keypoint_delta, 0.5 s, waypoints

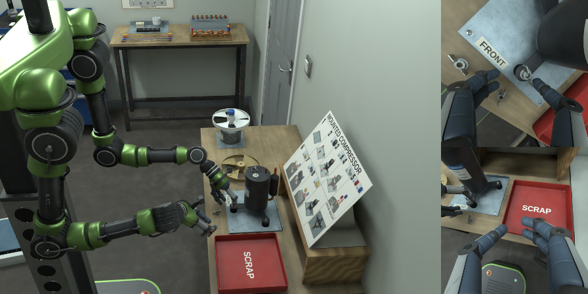R -31 1035 974, 66 71 24, 34 0 -94, 23, tips 0 -20 145, 12 19 147, -12 19 147. L 37 1151 1206, 31 95 -5, 70 -26 -67, 54, tips 0 39 146, 12 -33 147, -12 -33 147. Base. Camera 2017, 0 59 81, 100 -1 0

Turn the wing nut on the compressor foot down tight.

R500500500t500500500i500500500m500499500 L496500499496502504503499497t500494499i500500500m500500500 B500500500
